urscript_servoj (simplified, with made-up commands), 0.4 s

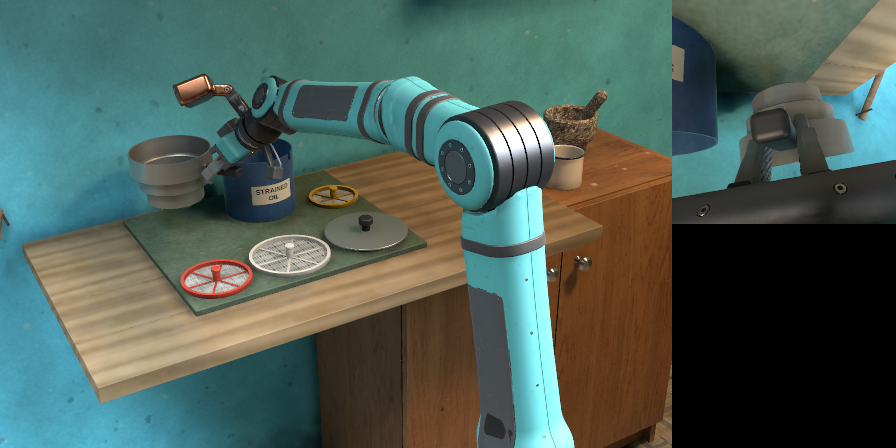R joints -24 6 98 33 37 -46, 755 397 158, 46 57 -68, -78 63 0, 22. Base. Camera -861 366 827, 89 -11 -44, -14 -99 -4
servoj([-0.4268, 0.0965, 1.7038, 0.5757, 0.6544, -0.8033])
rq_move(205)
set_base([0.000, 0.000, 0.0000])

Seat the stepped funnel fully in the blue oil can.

servoj([-0.3085, 0.0993, 1.5514, 0.6363, 0.8697, -0.9181])
rq_move(255)
set_base([0.000, 0.000, -0.0001])
